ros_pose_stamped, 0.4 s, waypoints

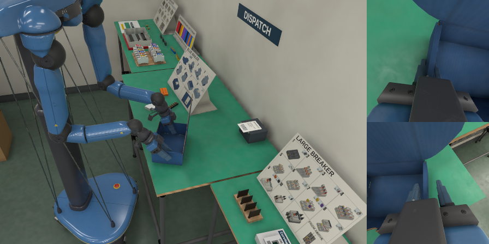R 495 -124 75, 69 4 -72, 11 -99 5, 44. L 494 113 28, 41 0 -91, -1 -100 0, 14. Base. Camera 639 -1104 1076, -6 78 -63, 99 11 4
right_pose: {position: {x: 0.4955, y: -0.1239, z: 0.0755}, orientation: {x: 0.926, y: 0.058, z: 0.373, w: 0.004}}
right_gripper: {position: 0.0438}
left_pose: {position: {x: 0.4941, y: 0.1135, z: 0.0282}, orientation: {x: -0.978, y: 0.007, z: -0.207, w: 0.001}}
left_gripper: {position: 0.0138}
base: {forward: 0.0000, left: 0.0000, turn_left: 0.000}

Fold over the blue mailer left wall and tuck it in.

right_pose: {position: {x: 0.4975, y: -0.1236, z: 0.0741}, orientation: {x: 0.927, y: 0.058, z: 0.371, w: 0.004}}
left_pose: {position: {x: 0.4938, y: 0.1133, z: 0.0034}, orientation: {x: -0.979, y: 0.007, z: -0.206, w: 0.001}}
left_gripper: {position: 0.0081}
